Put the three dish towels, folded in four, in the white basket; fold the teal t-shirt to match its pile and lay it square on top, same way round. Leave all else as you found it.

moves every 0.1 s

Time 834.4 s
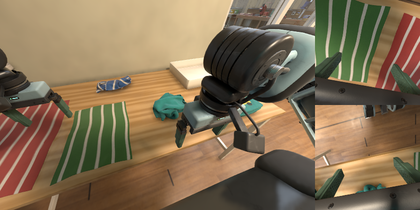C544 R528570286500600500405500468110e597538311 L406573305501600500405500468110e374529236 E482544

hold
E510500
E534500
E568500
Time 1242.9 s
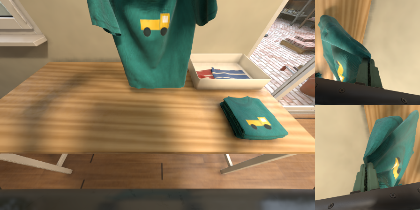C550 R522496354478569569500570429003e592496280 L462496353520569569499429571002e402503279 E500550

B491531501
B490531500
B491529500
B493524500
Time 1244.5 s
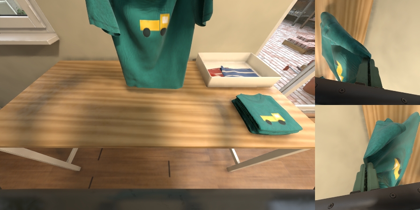C550 R522496354478569569500570429003e590496280 L462496353520569570499429571002e401503279 E500550

hold
hold
hold
hold
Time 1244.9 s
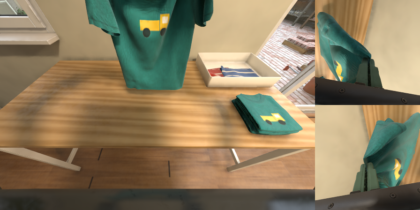C550 R522496354478569569500570429003e590496280 L462496353520569570499429571002e401503279 E500550

hold
R500500501 L500500501
R502501506501500500500 L501501506501500500500
R504502512502501499500 L502502512502500501500
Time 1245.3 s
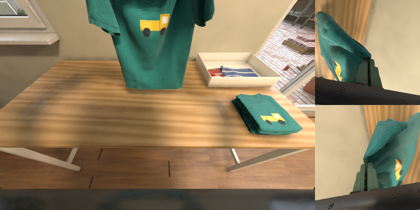C550 R523496355479569569500571430003e590497280 L463496354520568570499429570002e401503279 E500550

R505503517503501499500 L502502516503499501500
R505503519504501499500 L502502519504499501500
R506503521504501499500 L502503521504499501500
R506502521504501499500 L503503522504499501500
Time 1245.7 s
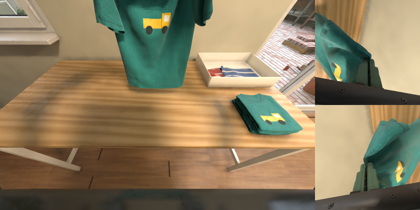C550 R525497364481565573500575434003e589498282 L463497363518565574499425566002e404504281 E500550

R506502522505501499500 L503503522505499502500
R506503522505501499500 L503503522505499502500
R506503522504501499500 L502502522504499501500
R506503522504501499500e495502503 L503502522504499501500
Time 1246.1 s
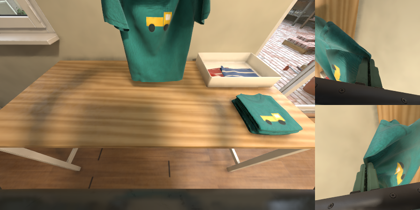C550 R528498374483561577501579438003e587501284 L465498373515561578499421562002e409506284 E500550

R506504522505502499500 L502503522505499501500
R506504521505502499500 L502505522505499501500
R504506521504501499500 L501506521504499501500e508503504
R502507521504500499500 L501508520504499500500e506502503
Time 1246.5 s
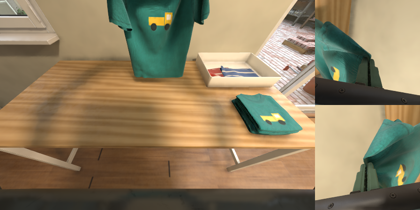C550 R530501383485556582501583444003e584503286 L465501382513556582500418557002e413508287 E500550

R501509520505500500500 L501508520505500500500e505506504
R501510519505500500500 L500510520505500500500
R501510519505500500500 L500511519505500500500
R500511519504500500500 L500511518505500500500
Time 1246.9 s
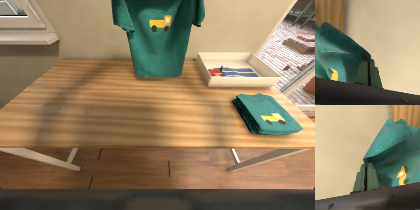C550 R530505392485550585501586449003e582507289 L465505391513550586500414551002e416511289 E500550

R500513516504500500500 L500512516504500500500
R500515512504500500500 L499514513504500500500
R501516507 L500516507
R500518501 L500518501
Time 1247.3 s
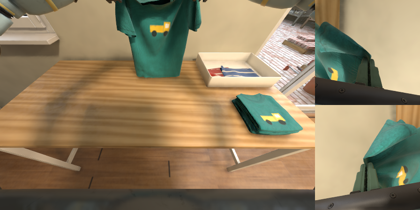C550 R530512396485547587501588453003e582511291 L465512395513546588500412547002e415515290 E500550

R500519496 L500519495500500500500
R500519492499500500500e513504498 L500520491498500500500
R500518488497501500500e511500497 L499518488497500500500
R500517485497501500500 L500517486497499500500
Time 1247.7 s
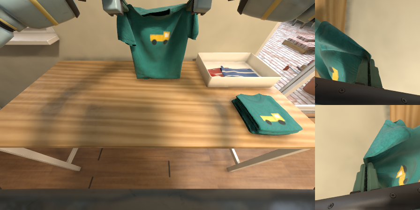C550 R530520392486549586500587451003e587513290 L465520391512549586499413549002e410519290 E500550

R500517484496500499500 L499518484496499501500
R500516484496501499500 L500516483496499501500
R500516483496501500500 L500516483496499501500
R500517483496501500500 L500516483496499501500e489501495
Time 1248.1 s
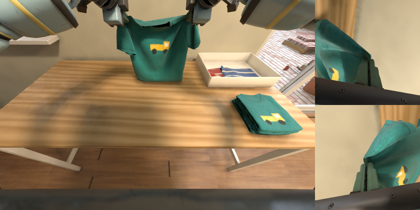C550 R530528385487554583500584446003e592515289 L465528384510554584500416554002e406521289 E500550

R500516484496501499500 L500516483496500500500
R500516483496500499500 L500516483496500500500
R500516483496500499500 L500517483496499501500
R500516483496501500500 L500516483496499501500
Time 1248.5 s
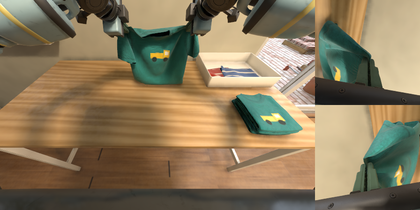C550 R530535378488558580501581441003e596516288 L465535377509559581500419559002e402522287 E500550

R500517483496501500500 L500516483496499501500
R500517483496501499500 L499516483496499500500
R500516483496501499500e506500497 L500517483496499500500
R499514485496500500500e505499497 L500515485496500501500
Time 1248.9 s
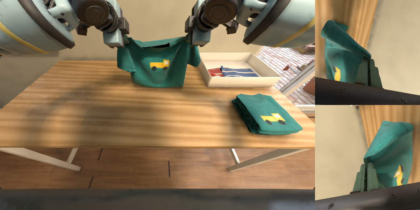C550 R530542370490563577501578437003e599518287 L465542369508563577499423563002e398525286 E500550

R500509491 L500509491
L500503497499500500500
hold
R500500500
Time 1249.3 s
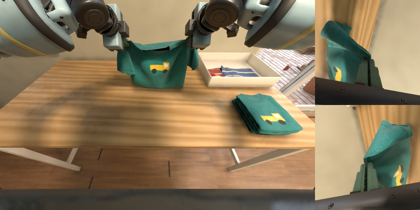C550 R530543369490564576501577436003e600518286 L465543368508564576499423564002e397525286 E500550

hold
hold
hold
hold
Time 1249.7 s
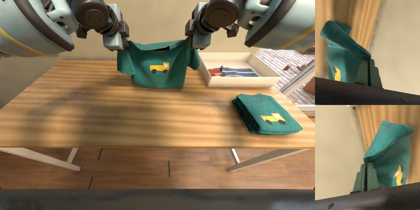C550 R530543368490564576501577436003e600518286 L465543368508564576499423564002e397525286 E500550

R500507493498501499500 L500507492498499501500
R499514485496502498500 L500514485496499501500
R499516482496501498500 L500517483496499501500e496501498
R500516483496501499500 L500517483496499501500e496501498
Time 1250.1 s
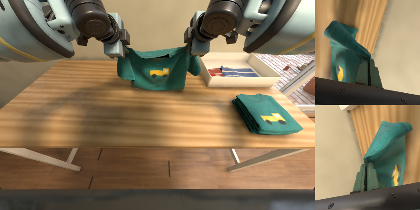C550 R530549362492568573501573432003e601518286 L465549362506568573499426568002e396526285 E500550

R501517483496501499500 L500517482495499501500e496501498
R500517483496501499500 L500517483495499501500
R499516483496501499500 L500516483496499501500
R500516483495501499500 L499516483496499501500
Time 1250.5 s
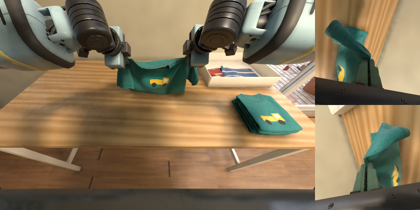C550 R530555356495571570501570428003e603520286 L466555355504572570499430572002e394527285 E500550

R500517483495501499500 L499516483495499501500
R500517483496501499500 L500517483495499502500
R500516483496501499500 L501517483496499502500
R500516483496501499500 L500516483496499501500
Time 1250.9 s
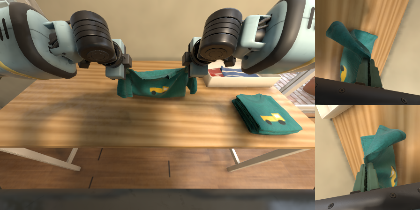C550 R530563348497576565501565424003e604522286 L466564347501576565499435576002e393529284 E500550

R500516483496501499500e501499499 L500516482495499501500
R500517483495501499500e502500499 L500516482495499501500
R500516483495501499500 L500516483496499501500
R500516483496501499500 L500517483496499501500
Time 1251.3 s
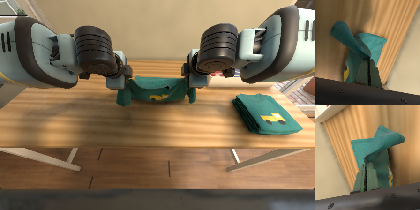C550 R531569341499580560501560420003e604522285 L466569340500580560499440580002e393531284 E500550

R500516483497501499500 L500516483496499501500
R500517483496500499500 L500516483496499501500
R500517483496500499500 L499516483496500500500e499503499
R500516483497501499500 L499516483497500500500
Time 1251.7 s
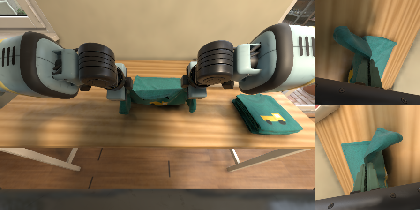C550 R531577332501583555501555417003e605525286 L466577332498583555499445583002e392533284 E500550

R500516483497501499500 L500516483497500501500
R500516483497500500500 L500516483496500501500
R500516483497500500500 L501516483496499500500
R500516483497500499500 L500516483497499500500
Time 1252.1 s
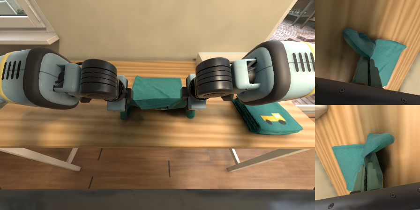C550 R531584325502585552501552415003e605528286 L466584324497586551498449586002e391536284 E500550

R500516483496500499500e497504502 L500516483497500501500
R500516483496500500500e498504501 L500516484497500501500
R500516484497501500500e499505502 L500516483497500501500
R500518483497501499500e498506503 L500516482496500500500
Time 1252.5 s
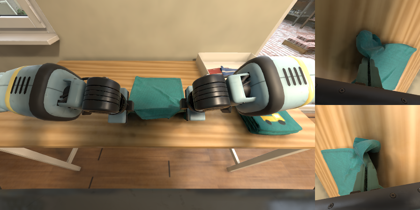C550 R531591318503588548501548412003e605531287 L466591318496588548499452588002e392540284 E500550

R499515483497500499500 L500515483496499500500
R500515482497500500500 L500516483497499500500
R501515483497500500500 L500515483497500500500
R501516483497500500500 L500515482497500500500
